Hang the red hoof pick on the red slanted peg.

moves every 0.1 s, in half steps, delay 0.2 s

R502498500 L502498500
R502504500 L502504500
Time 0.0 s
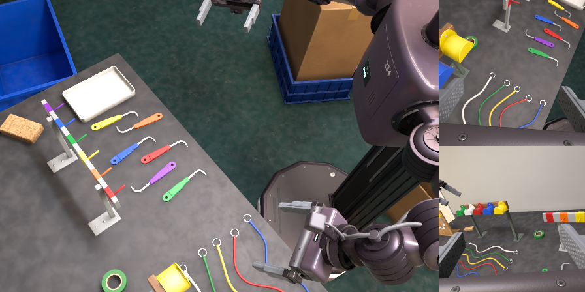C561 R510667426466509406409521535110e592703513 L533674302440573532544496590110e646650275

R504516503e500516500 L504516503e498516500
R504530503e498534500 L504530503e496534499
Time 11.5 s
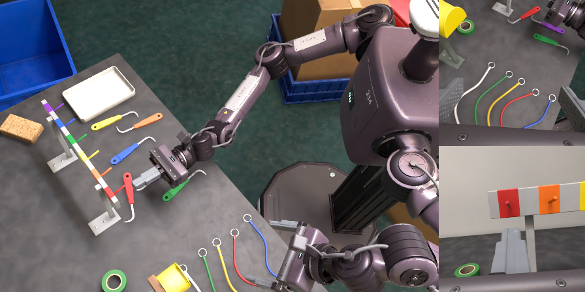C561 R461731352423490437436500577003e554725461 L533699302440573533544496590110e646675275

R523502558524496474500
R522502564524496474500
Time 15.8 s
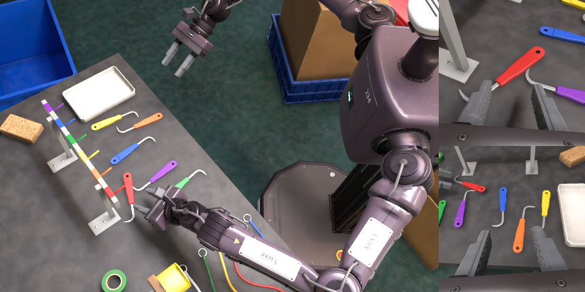C561 R477724438443558441428500570048e579697518 L461761352431558543553500585046e575711284

hold
hold
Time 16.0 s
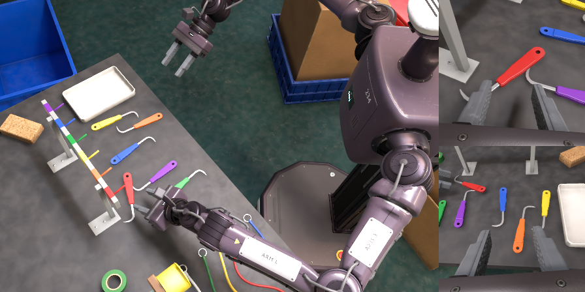C561 R477723438443557441428500570048e579697518 L461761352430558543553500585046e575711284

hold
L487502506500500500494
R502498500 L472506509
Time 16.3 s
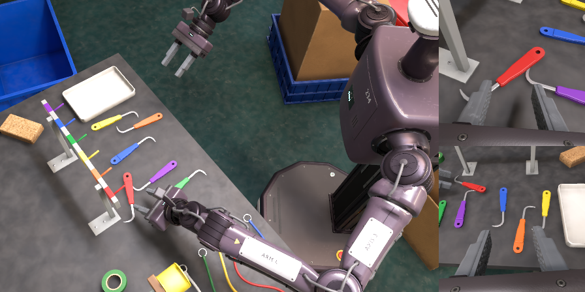C561 R477724438443558441428500570048e579697518 L461761352431558543553500585046e575711284

L467512512
L469516510
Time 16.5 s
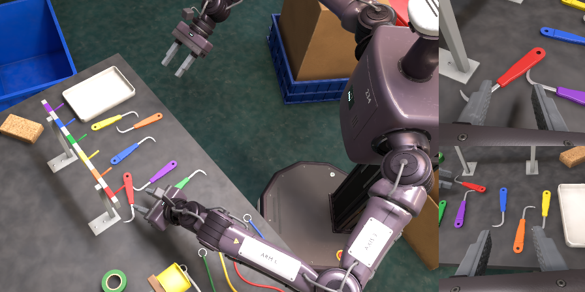C561 R477723438443557441428500570048e579697518 L459761353430558543553500585046e572712286

L478518506502500502500
L487518504
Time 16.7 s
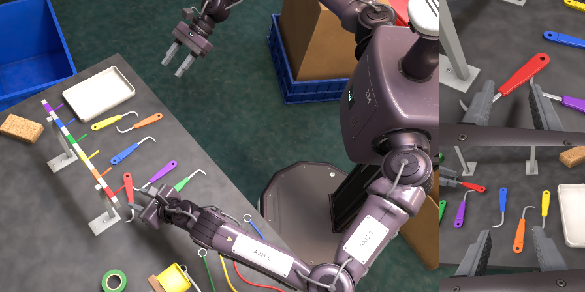C561 R477724438443558441428500570048e579697518 L455763354431558543553500585040e569713289

L494520501500500500500
L498516500
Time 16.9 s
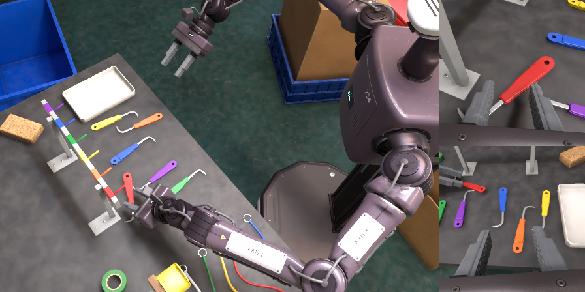C561 R477724438443558441428500570048e579697518 L453765355430557544553500585040e568714291

L502508500
hold
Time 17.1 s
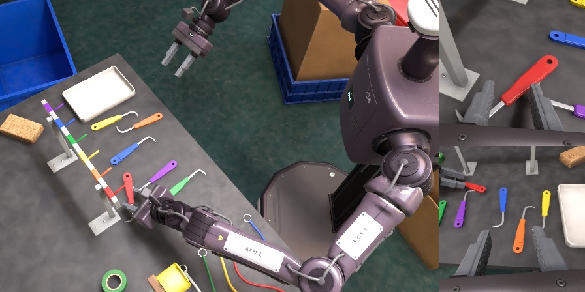C561 R477723438443557441428500570048e579697518 L452767355430557544553500585040e568715291

hold
L502498500500500500460
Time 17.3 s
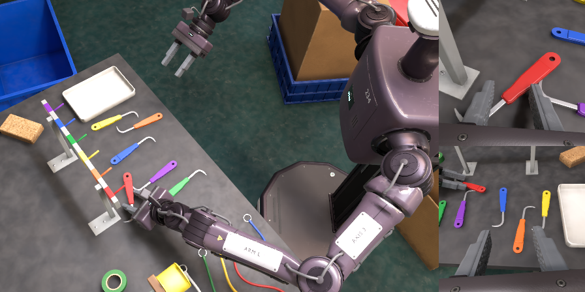C561 R477723438443558441428500570048e579697518 L452768355430557544553500585040e568715291

hold
hold
hold
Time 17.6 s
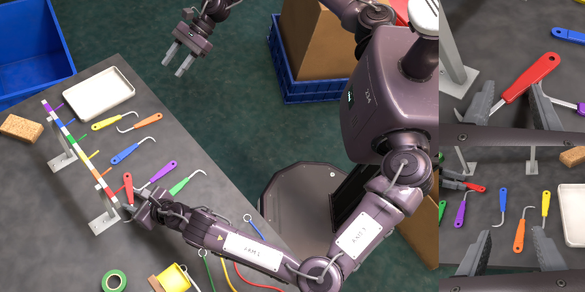C561 R477723438443558441428500570048e579697518 L452768355431557544553500585040e568715292

L502498498
hold
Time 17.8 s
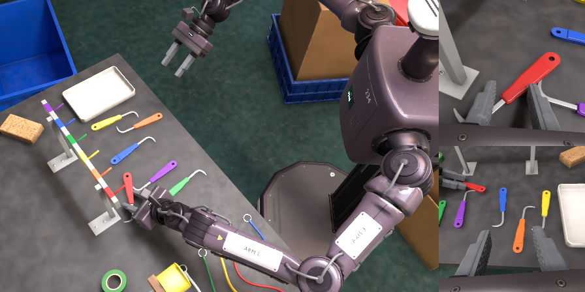C561 R477723438443558441428500570048e579697518 L452768355431557544553500585022e568715292

hold
hold
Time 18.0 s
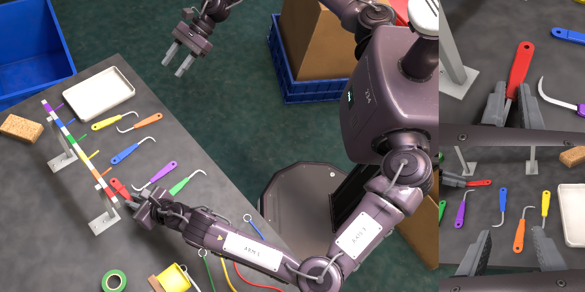C561 R477723438443558441428500570048e579697518 L452768355431557544553500585014e568715292

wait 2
L509482504
L518468510500498500500
L525468519500488500500
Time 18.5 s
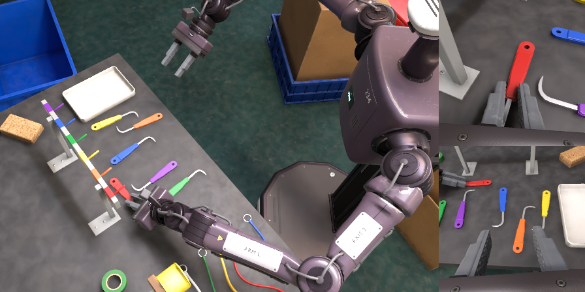C561 R477723438443558441428500570048e579697518 L452768355431557544553500585014e568714291

L529476526500478500500
L532480535500470500500
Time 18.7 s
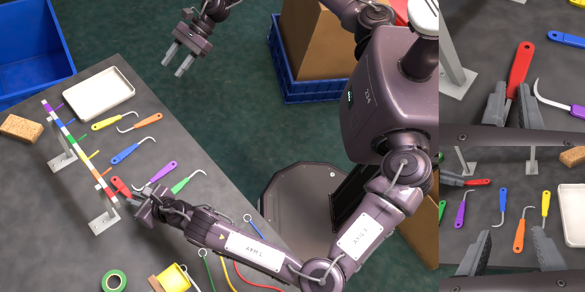C561 R477723438443558441428500570048e579697518 L454764356430557542551500586014e569714289

L531484539500464502500
L532488543500462502500
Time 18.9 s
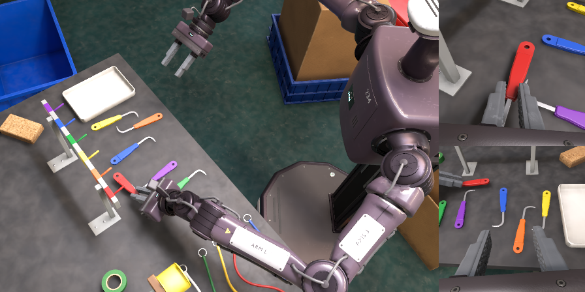C561 R477723438443557441428500570048e579697518 L458762359426558535542500591014e570715289

L532492545500462500500
L529492547500464500500
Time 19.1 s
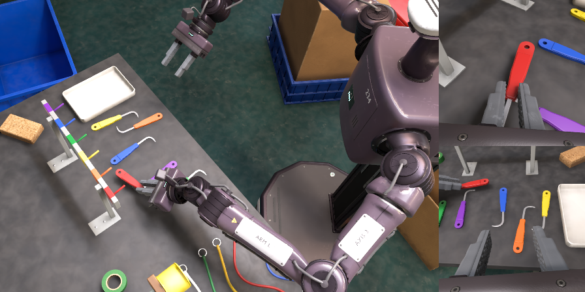C561 R477723438443557441428500570048e579697518 L461760364421557524529500596014e569717292

L529494547500464500500
L529496549500462500500
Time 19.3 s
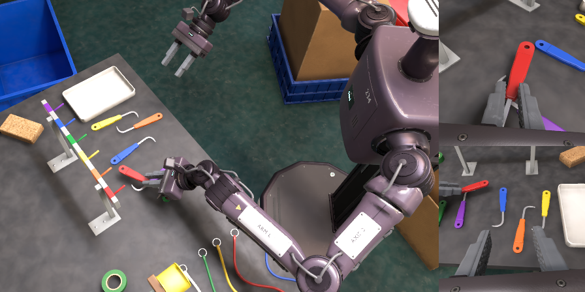C561 R477723438443558441428500570048e579697518 L464760369419557513515500599014e566720296

L527498550500462500500
L525500548500462500500
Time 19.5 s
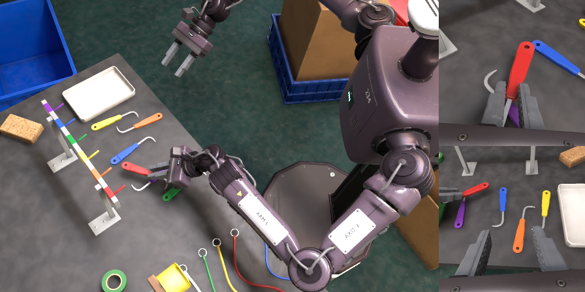C561 R477723438443558441428500570048e579697518 L467759375418557501501499600014e563723303

L524502545500462500500
L521506547500464500500
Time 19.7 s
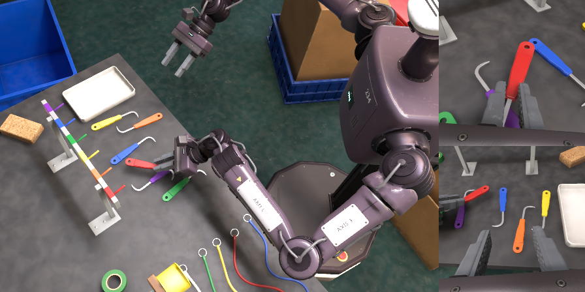C561 R477723438443558441428500570048e579697518 L470759380419557489487499599014e560727312

L518508544500464500500
L515508540500466500500
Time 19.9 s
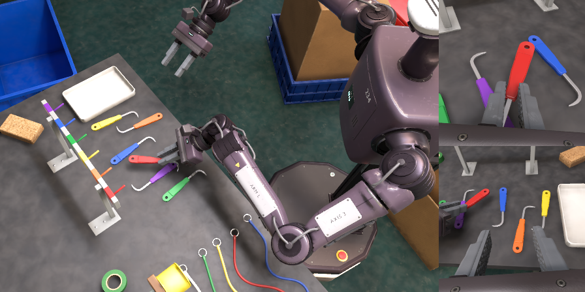C561 R477723438443557441428500570048e579697518 L472760386421558478472499596014e557730321

L511512535500470500500
L511518525500480502500
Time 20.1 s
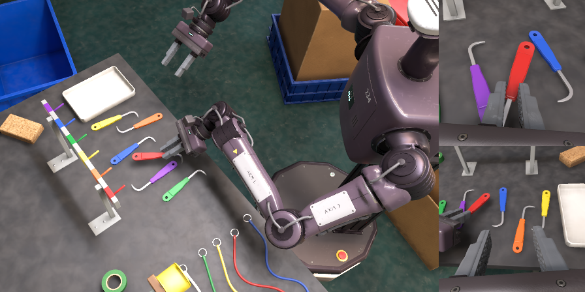C561 R477724438443557441428500570048e579697518 L474761391425558467459499591014e555730331

L511524516500490502500
L509526508500496500500
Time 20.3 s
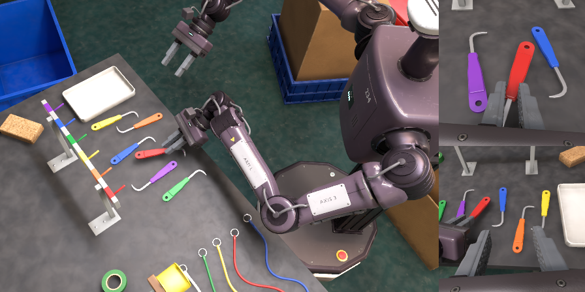C561 R477724438443557441428500570048e579697518 L475763395429557459450499587014e554730337

L505522503
L502512498
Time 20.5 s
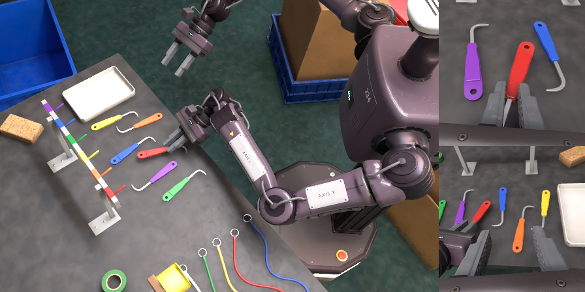C561 R477724438443557441428500570048e579697518 L476766396430557457447499585014e554730339

hold
hold
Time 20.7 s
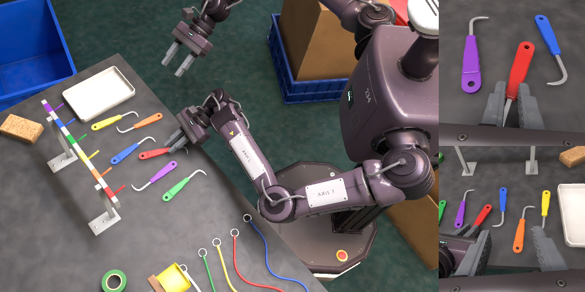C561 R477723438443557441428500570048e579697518 L476768397430557457447500585014e554730339

L500500498500500500518
hold
L502500498
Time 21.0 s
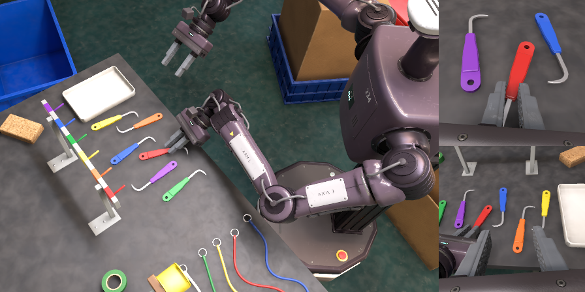C561 R477723438443557441428500570048e579697518 L476768397430557457447500585014e554730339

hold
hold
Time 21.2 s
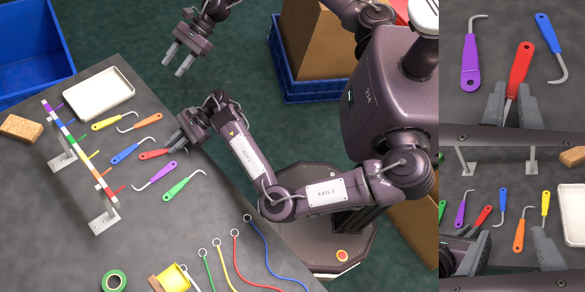C561 R477724438443557441428500570048e579697518 L476768397430557457447500585026e554731339

hold
R502498498 L502486498
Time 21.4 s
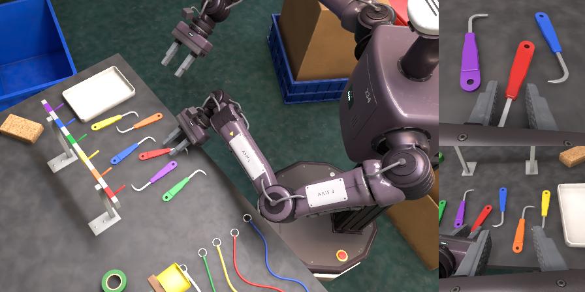C561 R477724438443557441428500570048e579697518 L476768397430557457447500585032e554731339

L502466498
L498454500502504500500
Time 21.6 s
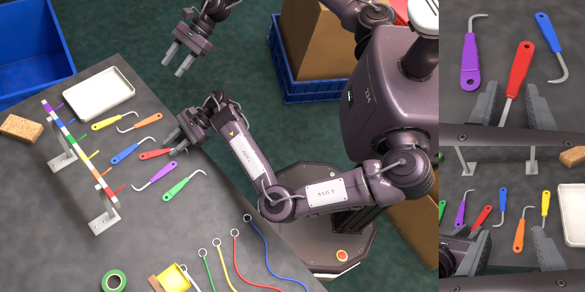C561 R477724438443557441428500570048e579697518 L476767397430557457447500585032e554730339

L493454503506512499500
L487466506510520500500
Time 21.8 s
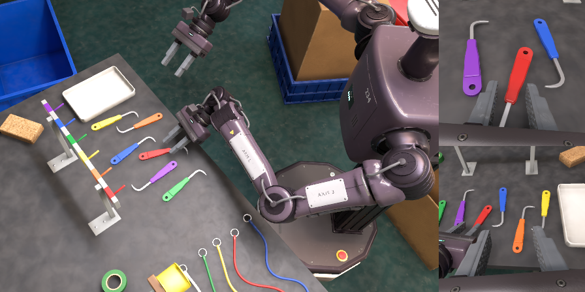C561 R477724438443557441428500570048e579697518 L476762397429557458449499586032e554730338

L484480509514528501500
L484486507514532501500
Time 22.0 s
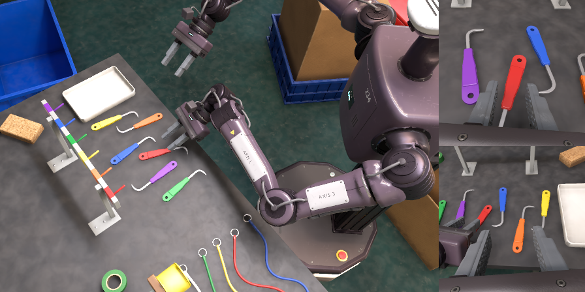C561 R477724438443557441428500570048e579697518 L474759398427559466455496589032e554730336

L485486505514532503500
L487482502513534505500
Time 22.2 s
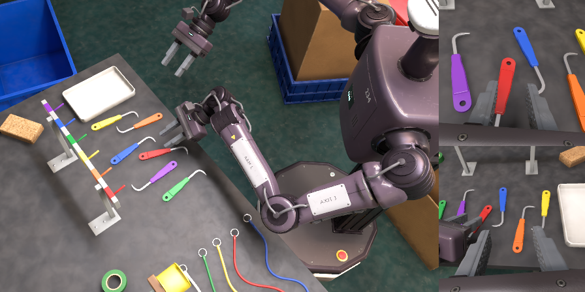C561 R477724438443557441428500570048e579697518 L472757399423560478466491594032e555731331

L491476494511534504500
L496472487509534504500
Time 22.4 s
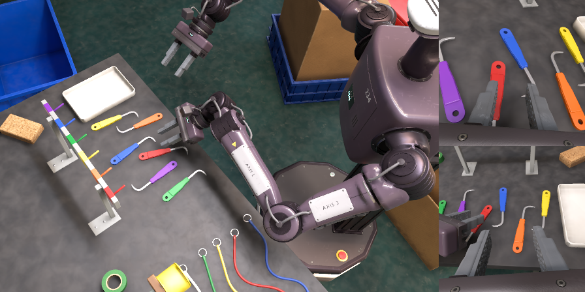C561 R477724438443557441428500570048e579697518 L471755399420560491479486597032e556731325

L499470484509536506500
L505466474507536507500e528498442
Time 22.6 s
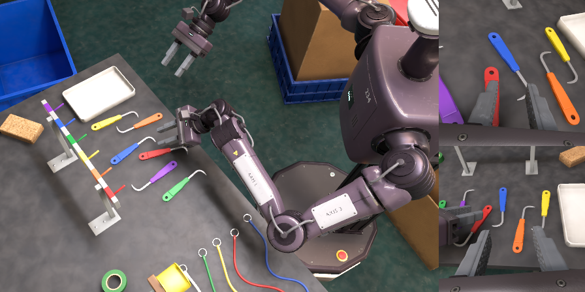C561 R477724438443557441428500570048e579697518 L470752398419559504492482598032e558731319

L511462465503534507500
R501502486500500498500 L515460456501534506500
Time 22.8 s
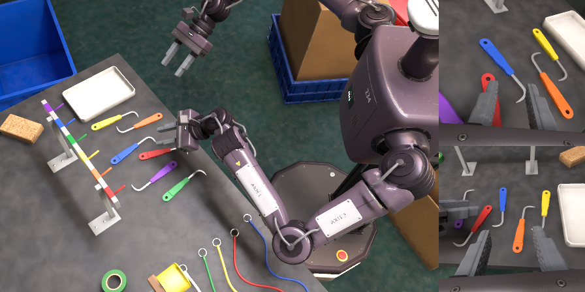C561 R477724438443557441428500570048e579697518 L470749396419556517506479598032e562730312

R494510466503504495500 L521460447498536508500
R488520447506510489500 L529462436495534507500
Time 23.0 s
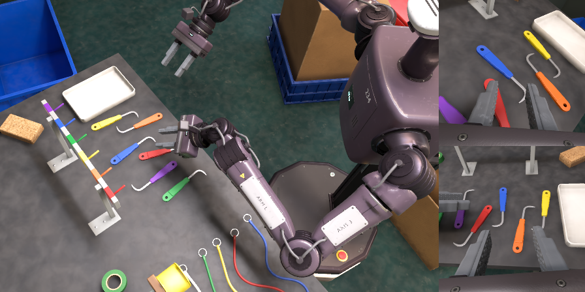C561 R477724437443558441428501570048e578697518 L472744391421554527519480596032e565729305

R483528429510514482500 L538460424493532507500
R483536423513518476500 L543462419489530504500
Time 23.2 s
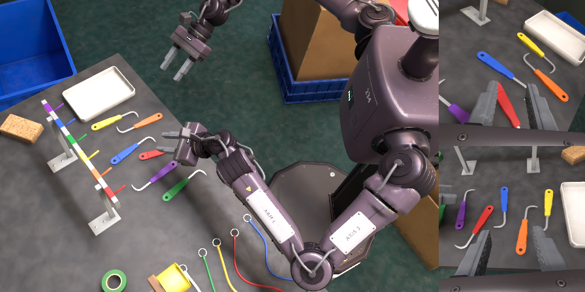C561 R475726432444561444431502572048e573698514 L475740384423553537532482593032e570726296

R483540421515522476500 L547466416487528504500
R484542425517524477500 L550468414485524501500
